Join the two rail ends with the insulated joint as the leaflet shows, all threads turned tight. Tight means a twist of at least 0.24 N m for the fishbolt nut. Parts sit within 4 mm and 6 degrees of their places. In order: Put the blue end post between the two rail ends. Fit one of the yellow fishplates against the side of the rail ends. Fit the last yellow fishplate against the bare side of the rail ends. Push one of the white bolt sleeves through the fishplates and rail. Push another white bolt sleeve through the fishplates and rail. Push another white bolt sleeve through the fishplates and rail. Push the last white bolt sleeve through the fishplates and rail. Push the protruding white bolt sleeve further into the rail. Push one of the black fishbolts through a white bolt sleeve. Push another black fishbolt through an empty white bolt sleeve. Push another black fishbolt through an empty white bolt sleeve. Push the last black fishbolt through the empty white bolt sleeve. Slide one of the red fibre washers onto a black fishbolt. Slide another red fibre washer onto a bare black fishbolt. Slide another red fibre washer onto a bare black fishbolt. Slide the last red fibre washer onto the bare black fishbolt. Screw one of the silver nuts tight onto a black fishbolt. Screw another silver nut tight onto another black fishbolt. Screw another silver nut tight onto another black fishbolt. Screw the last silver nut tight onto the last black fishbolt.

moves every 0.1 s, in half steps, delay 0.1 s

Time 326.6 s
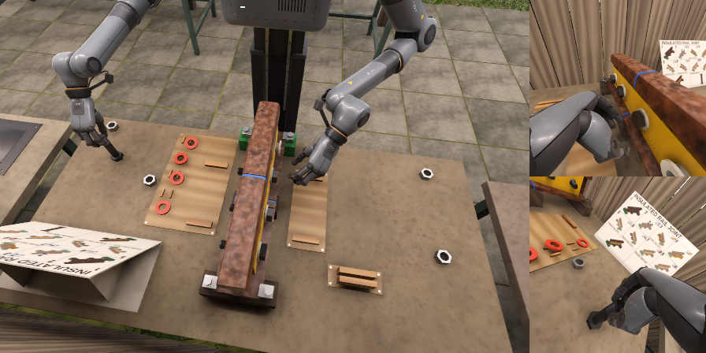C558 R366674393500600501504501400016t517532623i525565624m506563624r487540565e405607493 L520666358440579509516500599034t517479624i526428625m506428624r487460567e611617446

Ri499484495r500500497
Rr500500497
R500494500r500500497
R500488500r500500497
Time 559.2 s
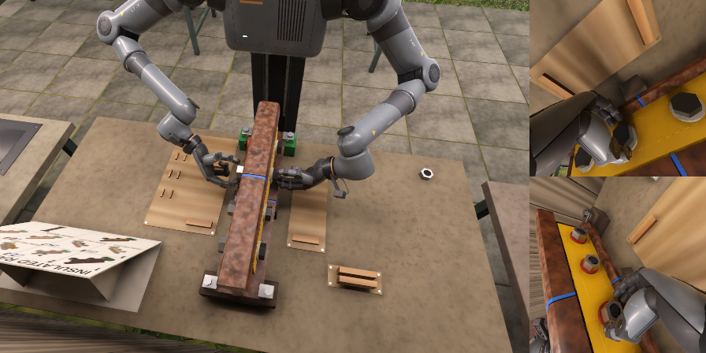C558 R477670359599501486490574434047t517515623i526577625m506578624r487540566e387619454 L510670355401500515496403477046t516485624i526422624m506422624r487460567e611632414

R499504496401504514500e508514475 L494500500598500488500
R502502499408500514500 L494500500594502487500
R505502503415500511500 L493500502585502489500
R505502503421500511500 L493498502577500489500
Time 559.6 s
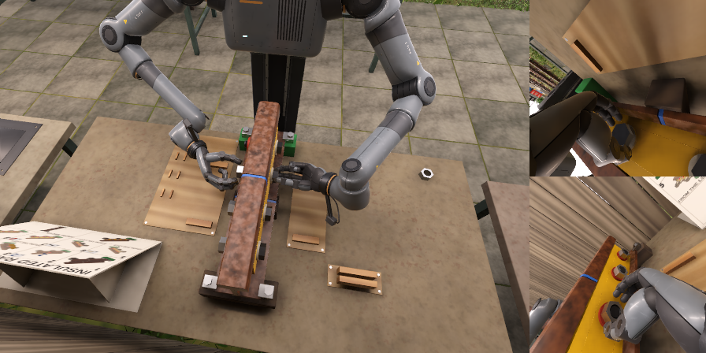C558 R477670358599501485485509402047t517515623i526577625m506578624r487540566e389622450 L509670355401500515488444418047t516485624i526422624m506422625r487460567e602632400

R504502501447500507500 L497498503553500493500
R502502499477500502500
hold
L500500502500500500500
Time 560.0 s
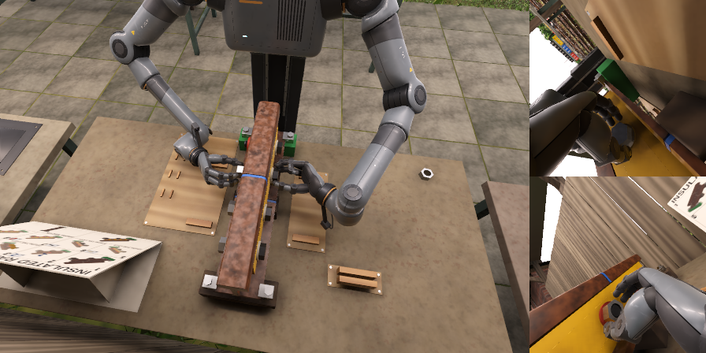C558 R478670359599501485486469406047t517515623i526577625m506578624r487540566e393629447 L508670355401500515485480403047t516485624i526422624m506422625r487460567e596633395

hold
Rt500501500i500499500m500499500 Lt500499500m500501500
R500500500502500500500t500505500i500495500m500495500 L500500500498500501500t500495500i500504500m500505500
R500500500504500499500 L500500500496500501500
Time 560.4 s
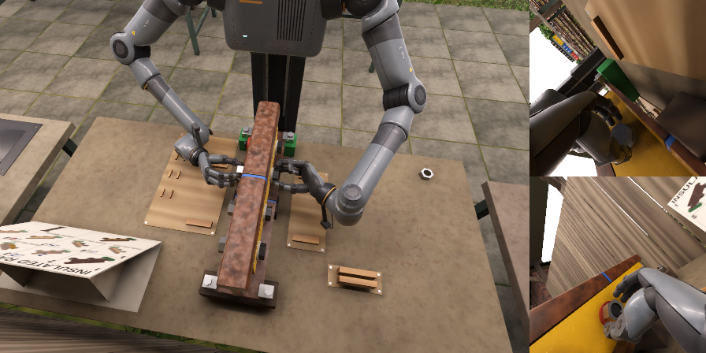C558 R478670359599500485486469406046t517515623i526577625m506578624r487540566e393629447 L508670355401500515485480403047t516485624i526422624m506422625r487460567e596633395

R500500500506500500500i500495500m500495500 L500500500494500500500t500495500i500504500m500505500
R502500500506500500500t500503500i500496500m500495500 L500500500494500500500t500496500i500504500m500505500
R502500500506500500500t500503500i500496500m500495500 L500500500494500500500t500501500i500504500m500505500
R502500500507500498500t500503500i500496500m500498500 L500500500494500500500i500504500m500505500
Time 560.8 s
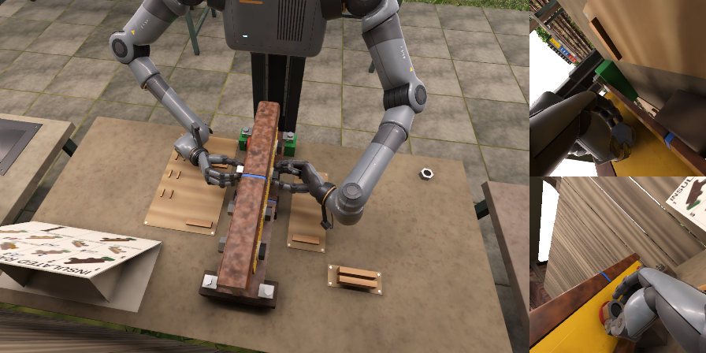C558 R478670359599501485486473405036t517520623i526572625m506572624r487540566e393628447 L508670355401500515485477404037t516481624i526427624m506428625r487460567e596633395

R502500500507500498500t500499500i500496500m500501500 L500500502494500500500i500504500m500505500
R502500500506500500500t500501500i500499500m500499500 L500498502494500500500i500504500m500505500
R502500500506500500500t501514498i500494499m500492498r500500499 L500498500494500500500i500501500m500501500
R500500500506500500500t502525494i499490497m500488496r500500497 L500500498493500502500t501488498i500502499m500503498r500500499
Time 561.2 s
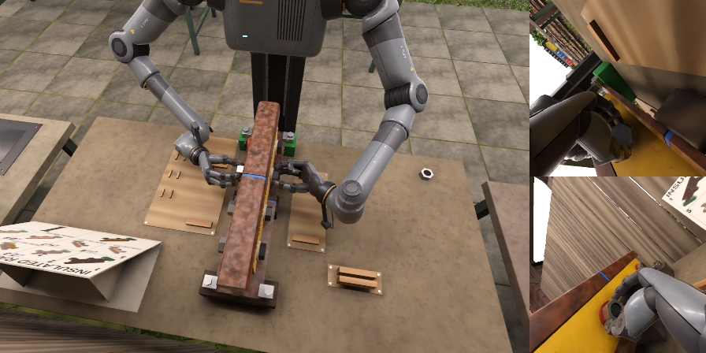C558 R479670359599501485485478404035t517519623i526569625m506571625r487540566e393628448 L508670355401500515485472405034t517483624i525431625m506434625r487460567e597632395

R500500500526500496500t502520496i499491498m500491497 L500500498474500506500t502475495i499508498m500508497r500500497
R500500498554500491500t502521495i499490497m500490497r500500497 L498500500449500508500t503466490i499515496m500514494
R500500498573500488500t503521495i499489497m500490497r500500497 L500498500429500511500r500500497
R502500500583500488500t503522494 L500498500418500512500t501476494i499514497m500513496r500500497
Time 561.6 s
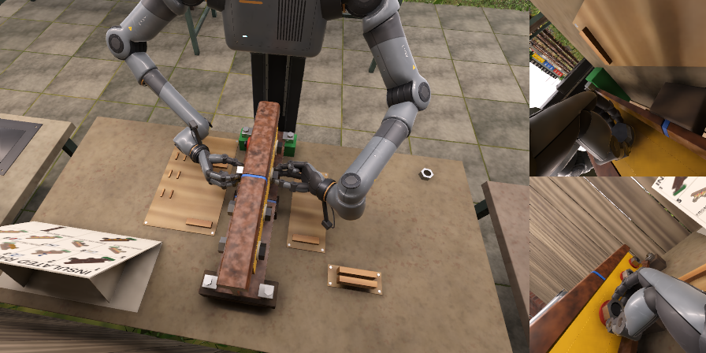C558 R479670359599500485485506401030t516522623i525568625m506569624r487540563e389623451 L508670355401500515487447416030t517479623i526431624m506434624r487460564e602632400

R504500501590500488500t504523493m500490496r500500497 L500498498410500514500t501474493i499515496m500514495r500500497
R503500503597498485500t504527492i499487496m500488496r500500497e515522545 L500498498405500515500t502471491i499517495m500516494r500500497
R501502502601498484500t505529490i499485495m500487495 L500498500401500516500t502468490i499518495m500516493r500500497
R502502500603500485500i499484495r500501498 L500496500399500516500e537498575
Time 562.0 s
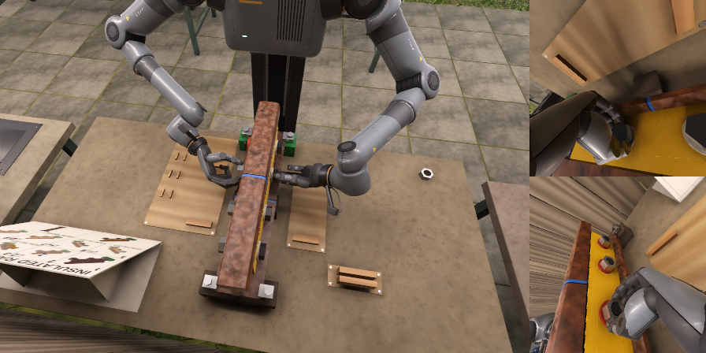C558 R479670359599500485488561422029t516523623i526569625m506569624r487540560e390624457 L508670355401500516494409459030t517479623i526431625m506434625r487460561e609631408

R500504498605500485500r500501498 L500496498397500517500r500499498
R500504498607500486500 L500498500395500516500r500499498
R502504499607500484500r500501499 L500496500394500518500
R502504499607498484500 L501496502396500519500
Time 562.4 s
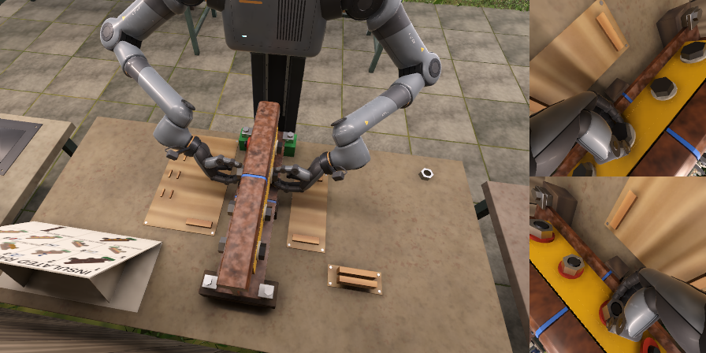C558 R479671359599500485498599487029t516523623i525568624m506568624r487541557e389622447 L508670354401501516505406533030t517478624i525431625m506434625r487459558e615632425

R502504499592498486500 L501498502411498517500t501469490r500499499e501504546
R502504499571498489500 L501500502431498513500
R502502499558500492500 L501500502444500510500
R502504499558500492500 L501500502446502509500e457544549
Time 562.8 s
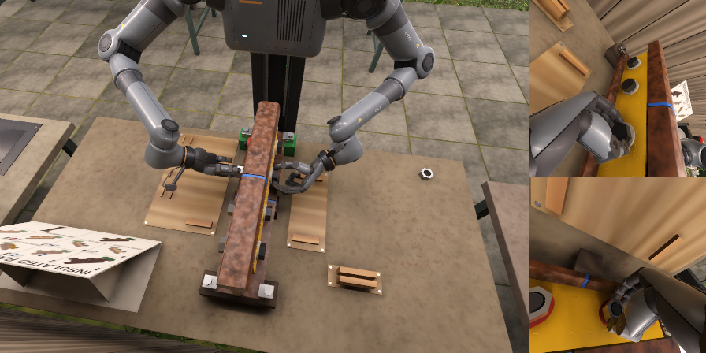C558 R479671359599499485509583555029t515523623i525568624m506569624r487542557e393623431 L508669354401501515513451586029t517478624i526431625m506433625r487458557e614634435

R502504499562500491500t506529490r500501499 L501500502441502512500e404580587
R502504499567500490500 L503500505434500514500
R502506499571500489500 L503500505431500513500
R502506499573500490500 L503500503429502513500
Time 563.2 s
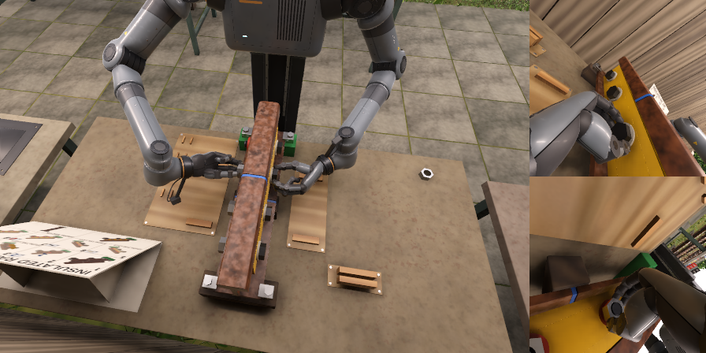C558 R479671359599499485513548587029t516523623i525568624m506569624r486543556e399625422 L508669354401501515515494599029t517478624i526431625m506433625r487458557e593648450

R502506499556500492500 L503500503446502511500
L503500503474500506500
Rt507529490
hold
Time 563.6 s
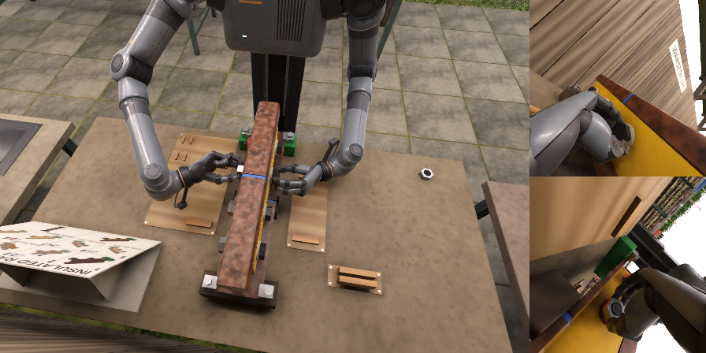C558 R479671359599499486514518597029t515523623i525568624m506569624r486543556e402627418 L508669354401501515514526596029t517478624i525432625m506433625r487458557e583652451

Rt507528492i499485496 L503500503t500472491i499516495r500499500
Rt503514497i499493498m500494498 Lt500486497i499508498m500508497
R502506499497502503500t499500500i500499500m500500501 L503500503504502501500t501500500i500499500m500501500r500501500
R502506499495502503500t499499500i500501500m500501500 L503500503508502500500t500501500m500499500r500501500
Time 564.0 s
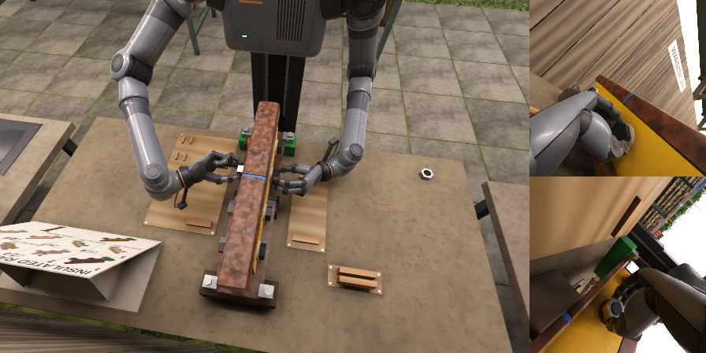C558 R479671359599499486514518597030t516523623i525568624m506569624r486543556e402627418 L508669354401501514514526595029t517478624i525431625m506433625r486457557e583652451

R500506498493502502500t500499500i500502500m500502500 L503500503508502500500t500502500i500499500m500499500
R499506498476502504500t500499500i500502500m500502500 L504502501523502498500t500502500i500499500m500499500
R496504499450500508500t500498500i500503500m500503500 L504502499549500494500t500503500i500497500m500498499
R494502500435500510500t501494500i501507500m500507500r500498504 L506500500564500492500t500507500i501491500m500491499r500501504
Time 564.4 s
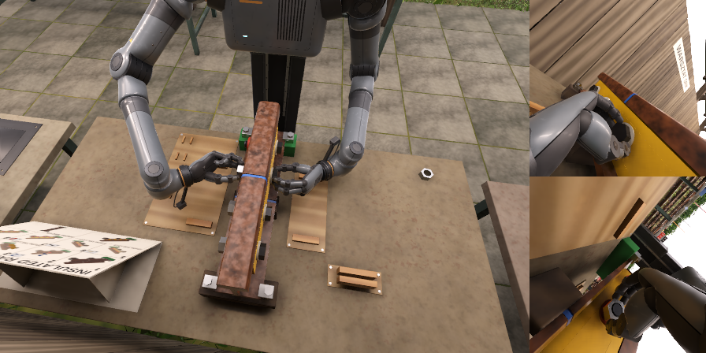C558 R479671359599499485514531594035t516520623i526571624m506572625r486543556e400626421 L509669354401501515515512598035t517480624i526428625m506429626r487458557e591650451

R493500502433500512500r500499505 L508500500568500491500t500505500i501491500m500490499r500501505
R494500500435502512500t501497500m500504500r500500506 L504500499567500490500t500503500i501494499m500493499r500500507e612428432
R496498499435502510500m500501500r500499506e469480542 L502500499565498490500i500500499m500499500r500501506
R498500500438500509500i500501500r500499505 L502500499562498491500i500502500r500501505e561442439
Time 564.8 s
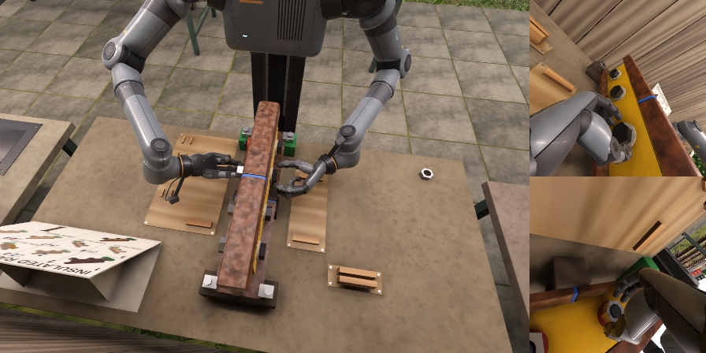C558 R478671359599500485511568572047t516515623i526577624m506578625r487542561e395624428 L510669355401500516515469594049t517485624i527420625m506420624r487459561e608640443

R500500500439500511500r500498504 L500500498564498492500t500499500e514486479
R500500502427500512500 L498502500575498488500m500501500e494506484
R500498502412500513500 L500502500590498486500
R500498500406502513500 L502502499597500485500
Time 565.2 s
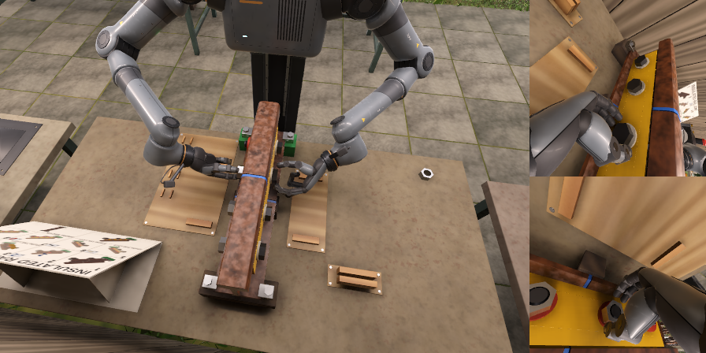C558 R477671359599500486504595530047t517515623i526578624m506578625r487540566e390621437 L509669354401500516511427568047t517485624i526422625m506421625r487460566e614634434

R500498498405502515500 L500504500597500485500
R502498499410502514500 L498502501593500484500
R504498499414502513500 L497500503588500485500
R504500501421502511500 L495500503581500490500
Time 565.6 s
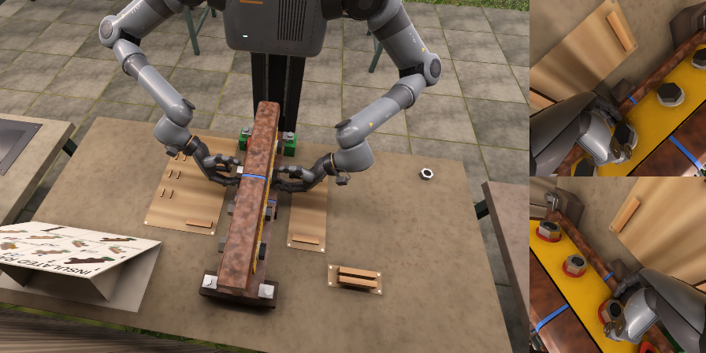C558 R478671359599501486494593463047t517515623i526578624m506578625r487540566e388621451 L510670354401500515501400505046t517484624i526422625m506423624r487460566e614631420

R504502501430500509500 L494500500572500492500m500499501
R502504499455502507500 L496498499545500495500
R500502498 L498498500517502498500m500500499
Lm500501500
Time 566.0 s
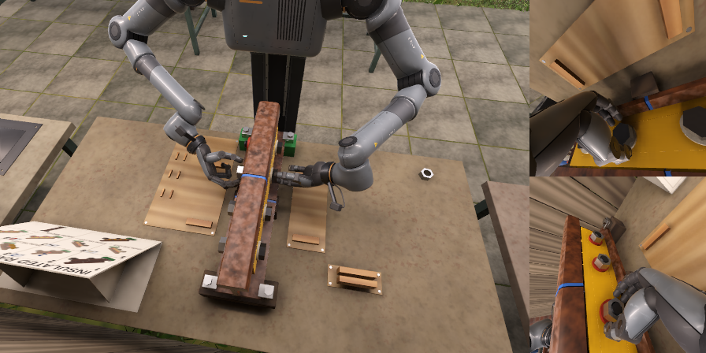C558 R479670359599501485488562423047t517515623i526578624m506578625r487540566e391626459 L509670354401500515494410457047t517484624i526422625m506421625r487460566e609631408

hold
hold
hold
R500500498502500499500t500505500i500496500m500495500 L498500500498500500500t500495500i499505500m500505500
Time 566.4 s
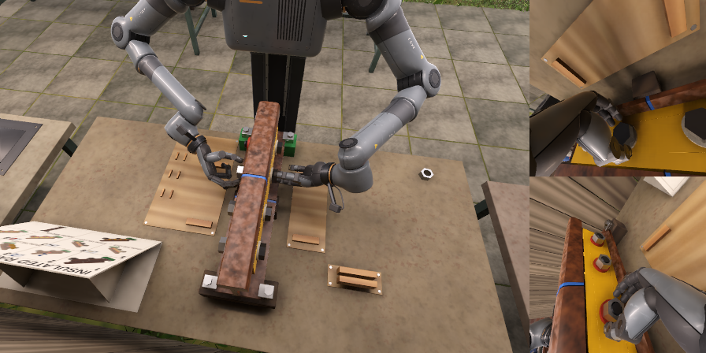C558 R479670359599501485487562423047t517515623i526578624m506578625r487540566e391626459 L509670355401500516493410456046t517484624i526422625m506422625r487460566e609631408

R502500500504498499500 L498500501496500501500m500506500
R502500500506498500500i500496500m500495500 L498500501494500500500i499506500m500506500
R502500500506500500500t500504500i500496500m500495500 L496500501494498500500t500496500i499506500m500506500
R500500498506500500500i500496500m500495500 L496500501494500500500t500501500i499506500m500506500
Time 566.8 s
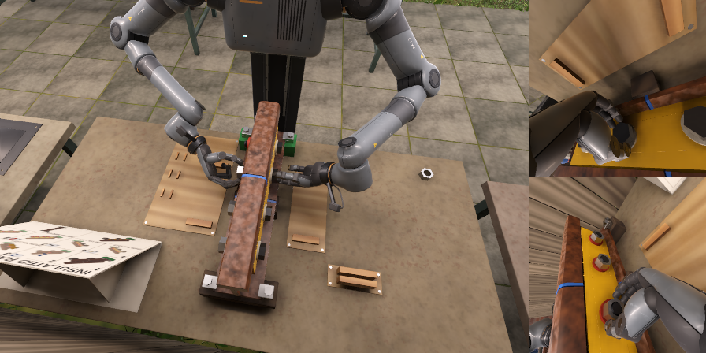C558 R479671359599501485488565425038t517519623i526574624m506573625r487540566e391625458 L509670355401500516493409459037t517481624i526427625m506428625r487460566e609631409

R500500500506500500500t500503500i500496500m500495500 L496500501493500502500i500501500m500506500
R500500500507500498500t500498500i500496500m500500499 L498500500493500502500m500506499
R502498500507500498500t500499500i500501500m500499499 L498498500494500500500t500491499i500506499m500503499
R502498500504500499500t501512498i500496499m500494498r500500499 L498498500494500500500t501479496i499512498m500507497r500499498
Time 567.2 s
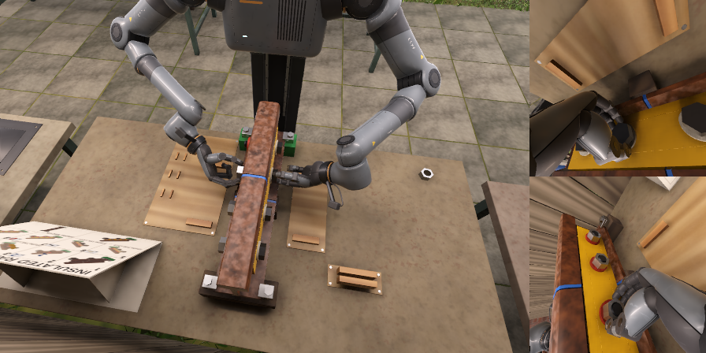C558 R479671359599500485489569428035t516520623i526570625m506571625r487540566e391625458 L508670355401500515495407464035t517482624i526428625m506433625r487460566e610631410

R500498500508500500500t502525494i499490497m500488496r500500497 L500498502491500502500t502474493i499514496m500510495r500500497
R500500502526500496500t503532490i499485496m500483494 L500498502474500504500t502476494
R500500502545500493500r500500497 L500500500455500507500t501475493i499515496m500512495r500500497
R500502500560500491500t504531490i499485496m500483494r500500497 L500500500440500509500t501474493i499516496m500513495r500500497
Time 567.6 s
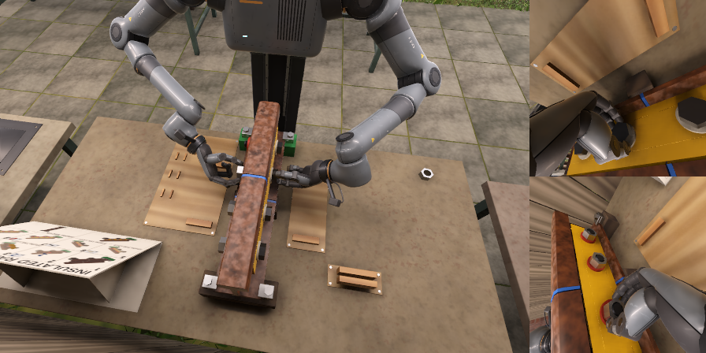C558 R479670359599500485491578439030t516523623i526569624m506570624r487540564e390625456 L508670355401500516496403477031t518478623i526430625m506433624r487460564e612631414

R500502500567500490500m500483494r500500497 L500500500433500510500t501472492i499517496m500514495
R498502500569500489500r500500497 L500498500431500511500t502469490i499518495m500515494r500500497
R500502502569500489500r500500497 L500498500431500511500t503467489i498519494m500516493
R500500502564498492500 L500498500435500510500r500499497
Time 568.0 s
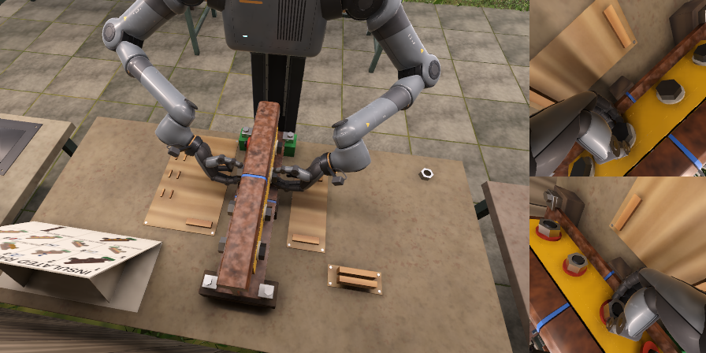C558 R479671358599500485498598483030t516522623i525568624m506569624r487540560e389622447 L508670355401500516504403525030t517478623i526430625m506433625r487460560e614633425

R500500502554498491500 L500498500444500508500m500517493
R500500500532500496500t505531490r500501498 L500498500467500506500t502468489r500499498
R500500502513500499500
R500500502 L500498500498498500500
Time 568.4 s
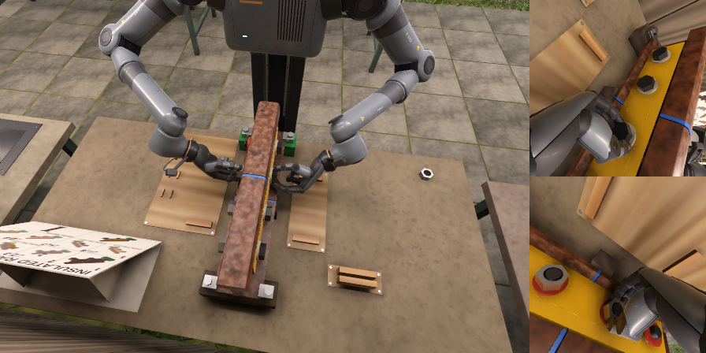C558 R479671359599500485502599514030t515522623i525568624m506570624r487540558e390622441 L508670354401500516509416554029t518478623i526431625m506433625r487459558e614634431

Ri499487496r500502499 L500498500498498500500r500499499
hold
R500500502502500499500 L500498500496500501500
R500500502521500497500 L500498500476500504500
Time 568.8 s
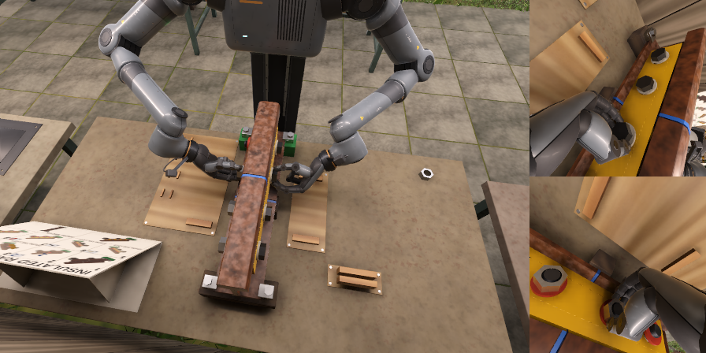C558 R479671359599500485502599515030t515522623i525568624m506569624r486542556e390622441 L508670354401500515508417555029t518478623i526431625m506433625r487458557e614634431

R500500502543500494500 L500498502457500508500
R498500500551500492500 L500498502448500509500
R499502498550500492500t507531489 L500498502449500508500t499469489r500499500
R499502498533500494500 L500498502466500506500
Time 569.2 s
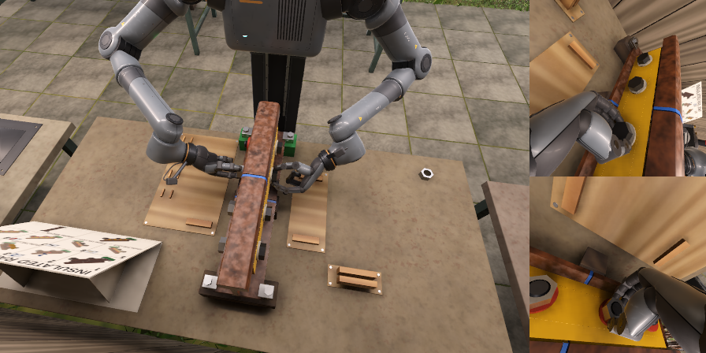C558 R479671359599500485506592539028t513523623i525568624m506566624r486543556e391623436 L508670355401500515512433574029t521477623i526430625m506433625r486458556e613635435

Rt512531490m500487495 Lt495469490
hold
R499502498502500500500
Rt514531490i499487497 Lt493470490
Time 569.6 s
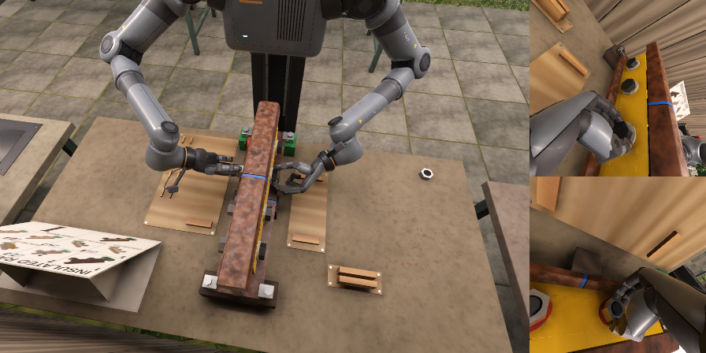C558 R479671359599500486508585551027t511524623i525568624m506566624r486543556e392623433 L508670355401500515513444582029t522477624i526430625m506433625r486457556e613635437

L500498502496500501500
R497502497509502498500 L500498502489502501500
R497502497517502498500t515531489i499486496m500488495 L498498501483502502500t492470489
R497502497519500497500 L498498501481500503500
R497502497519500497500 L500498502481500503500
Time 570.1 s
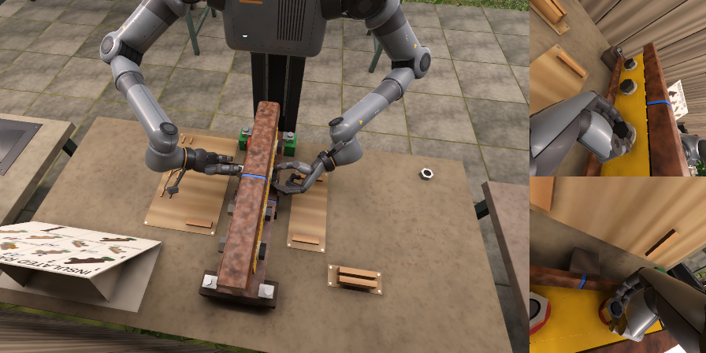C558 R479670359599500486509582557027t511524623i525568624m506565624r486543556e393623431 L508670355401500516513450586029t522477623i526431625m506432625r486457556e613635437

L500498502485500502500t490470489i499518495
Rt516531489
hold
hold
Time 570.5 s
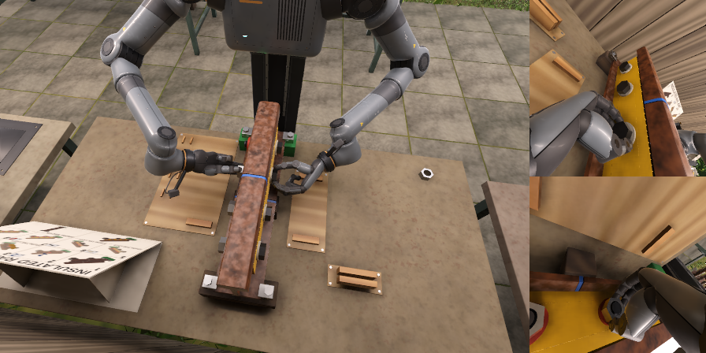C558 R479670359599499486509578561027t511524623i526569624m506565623r486543556e394623430 L508670355401500515513455589029t522477623i526431625m506432625r486457556e613635437

R497504495t509516496i499492498m500494498 Lt495485496i500509498m500509497
Rt499500500i500499500m500499500 Lt501500500i500499500m500501500
Rt500499500i500501500m500501500 Lt500501500m500499500
Rt500499500i500502500m500502500 Lt499502500i500499500m500499500
